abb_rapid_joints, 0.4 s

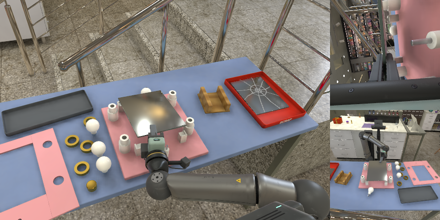R joints -64 -14 -8 121 -89 72 15, 429 174 966, 94 -30 -14, -13 5 -99, 5. Torso joints 136. Base. Camera -72 414 1626, 62 -34 -71, -41 -91 8
MoveAbsJ [-63.6,-14.2,-8.2,120.6,-88.9,72.4,15.3], vmax, fine, tool0;
g_MoveTo 5.0;
Set_torso [135.6];
Set_base [0.0,0.0,0.0];

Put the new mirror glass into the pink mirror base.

MoveAbsJ [-62.8,-13.9,-8.2,123.9,-91.6,72.0,19.7], vmax, fine, tool0;
g_MoveTo 0.5;
Set_base [0.0,0.1,0.0];
